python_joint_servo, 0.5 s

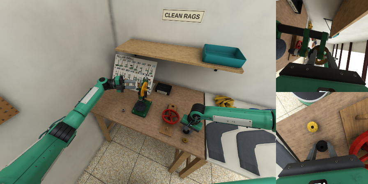R joints 73 66 -106 112 -110 64 -87, 465 -363 16, 0 0 -100, 67 75 0, 36. L joints 52 12 -40 57 126 -73 6, 708 -29 244, -13 -99 1, 1 1 100, 36. Torso joints 675. Head -5 42. Camera 139 -9 693, 74 -6 -67, -9 -100 0
right.servo_j([1.266, 1.151, -1.845, 1.948, -1.925, 1.113, -1.514])
right.gripper.move(0.036)
left.servo_j([0.904, 0.210, -0.701, 0.990, 2.204, -1.271, 0.105])
left.gripper.move(0.036)
torso.move(0.675)
head.move(-0.085, 0.734)

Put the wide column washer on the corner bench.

right.servo_j([1.275, 1.160, -1.838, 1.960, -1.917, 1.126, -1.517])
right.gripper.move(0.049)
left.servo_j([0.903, 0.211, -0.701, 0.992, 2.204, -1.270, 0.106])
